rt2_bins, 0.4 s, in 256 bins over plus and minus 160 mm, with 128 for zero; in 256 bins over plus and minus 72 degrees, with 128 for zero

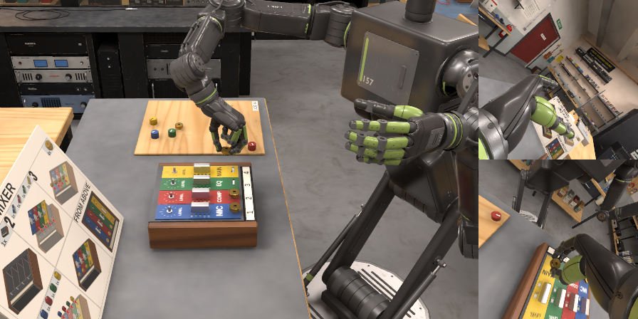R 453 -158 131, 12 1 -99, -80 60 -8, 17, tips 15 31 124, 24 63 126, 6 63 125, -10 42 56, -22 42 51. L 471 256 418, 63 -77 9, -76 -64 -13, 96, tips 15 12 123, 21 -106 124, 4 -106 125, -13 -107 122, -28 -104 102. Base. Camera 1007 710 782, -47 -69 -55, -83 56 2

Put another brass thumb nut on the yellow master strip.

0 126 143 123 126 138 133 249 128 128 128 128 128 128 128 128 128 128 128 128 128 128 128 127 129 128 128 128 128 0 128 128 128 128 128 128 128 128 128 128 128 128 128 128 128 128 128 128
